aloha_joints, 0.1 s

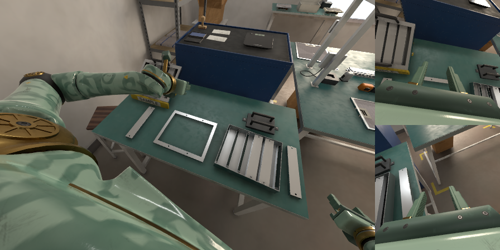R joints 21 68 -49 122 12 -57 -86, 485 -332 75, 80 0 -60, -1 -100 0, 56. L joints 49 71 -51 132 47 -85 -84, 524 337 229, 80 13 -58, 16 -99 0, 46. Torso joints 295. Base. Head 35 52. Camera 145 43 573, 50 35 -79, 57 -82 0
[0.861, 1.242, -0.884, 2.305, 0.827, -1.479, -1.460, 0.42, 0.371, 1.194, -0.860, 2.132, 0.206, -0.989, -1.506, 0.51, 0.295, 0.000, 0.000, 0.000, 0.610, 0.907]

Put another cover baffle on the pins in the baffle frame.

[0.861, 1.240, -0.885, 2.304, 0.827, -1.480, -1.460, 0.42, 0.371, 1.193, -0.860, 2.131, 0.206, -0.988, -1.506, 0.51, 0.295, 0.006, 0.002, 0.102, 0.610, 0.907]
